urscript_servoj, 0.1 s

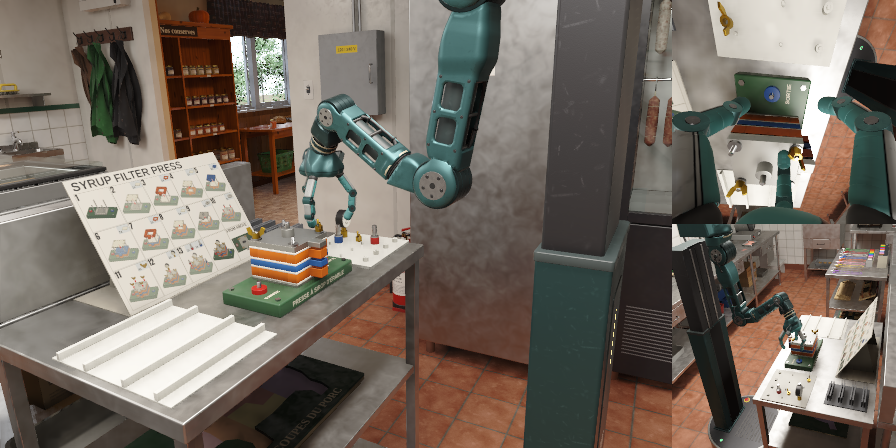R joints 2 3 123 -14 -88 -162, 428 -35 133, 0 0 -100, -92 40 0, 90, tips 0 -53 152, 46 26 153, -47 27 153. Torso joints 831. Base. Camera -231 902 435, 53 -80 -27, -84 -54 -4
servoj([0.0265, 0.0449, 2.1540, -0.2414, -1.5352, -2.8324])
rq_move(100)
set_thumb([0.000, -0.053, 0.152])
set_index([0.046, 0.026, 0.153])
set_middle([-0.047, 0.027, 0.153])
set_torso([0.831])
set_base([0.000, 0.000, 0.0000])

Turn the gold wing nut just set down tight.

servoj([0.0200, 0.0465, 2.1529, -0.2427, -1.5381, -2.8284])
rq_move(105)
set_thumb([0.000, -0.053, 0.153])
set_middle([-0.043, 0.025, 0.152])
set_base([0.000, 0.000, 0.0003])
